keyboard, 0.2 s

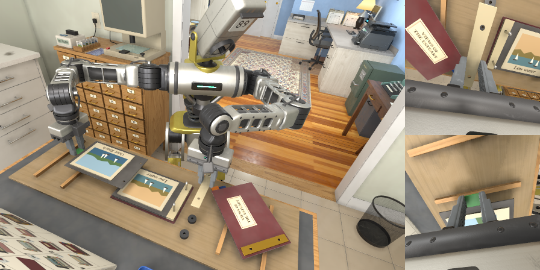R -385 537 596, -1 100 0, 36 0 93, 25. L 56 485 441, 0 100 0, -94 0 35, 23. Base. Camera 626, 5 59 80, 100 -9 0

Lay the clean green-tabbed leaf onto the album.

R> d49 s18 x25 L> x23
